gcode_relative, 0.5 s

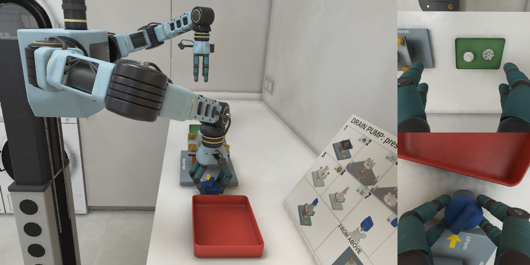R 449 -165 28, 0 0 -100, -96 -26 0, 36, tips 20 -26 130, 19 26 130, -19 27 131, -19 -27 130. L 428 270 278, 0 0 -100, -1 100 0, 112, tips 19 66 131, 19 -66 131, -19 -66 131, -19 66 131. Base. Camera 377 -920 463, 4 94 -34, 100 -3 4

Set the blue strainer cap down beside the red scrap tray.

T1 G91 G1 X0.1 Y-0.3 Z0.4 A0.0 B0.0 C0.0 S61.5
T1 M100 (thumb) 0.3 -24.9 2.4
T1 M100 (index) -2.0 34.1 6.2
T1 M100 (middle) -2.0 33.4 6.1
T1 M100 (ring) -2.0 -33.4 6.2
